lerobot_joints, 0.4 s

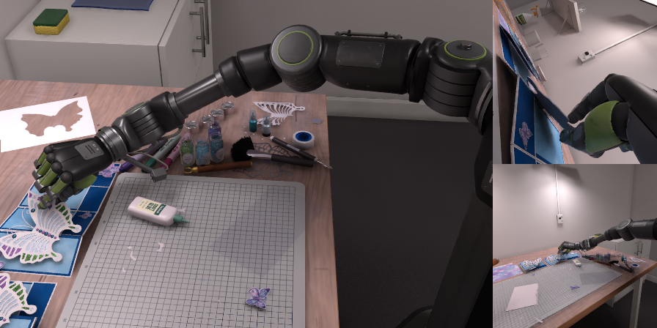R joints 87 70 53 44 52 -38 -145, 597 -540 51, 71 -19 -68, 69 32 65, 2, tips 16 37 113, 20 62 112, 6 50 70, -12 46 64, -26 44 58. Torso joints 651. Camera 780 186 676, -50 -59 -63, -76 65 0
{"j1.pos": 86.7, "j2.pos": 69.8, "j3.pos": 53.1, "j4.pos": 43.5, "j5.pos": 52.5, "j6.pos": -38.5, "j7.pos": -144.6, "grip.pos": 3, "thumb_x.pos": 16.5, "thumb_y.pos": 37.5, "thumb_z.pos": 113.1, "index_x.pos": 19.6, "index_y.pos": 62.1, "index_z.pos": 111.9, "middle_x.pos": 6.2, "middle_y.pos": 50.0, "middle_z.pos": 70.4, "ring_x.pos": -12.2, "ring_y.pos": 45.9, "ring_z.pos": 63.7, "little_x.pos": -25.9, "little_y.pos": 43.8, "little_z.pos": 57.9, "t1.pos": 651.4}

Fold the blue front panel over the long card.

{"j1.pos": 87.7, "j2.pos": 71.1, "j3.pos": 54.1, "j4.pos": 45.7, "j5.pos": 52.3, "j6.pos": -38.1, "j7.pos": -148.8, "grip.pos": 0, "thumb_x.pos": 16.5, "thumb_y.pos": 43.6, "thumb_z.pos": 113.2, "index_x.pos": 18.6, "index_y.pos": 69.8, "index_z.pos": 113.0, "middle_x.pos": 6.2, "middle_y.pos": 50.5, "middle_z.pos": 70.6, "ring_x.pos": -12.2, "ring_y.pos": 45.9, "ring_z.pos": 64.2, "little_x.pos": -26.4, "little_y.pos": 43.8, "little_z.pos": 57.6, "t1.pos": 651.4}
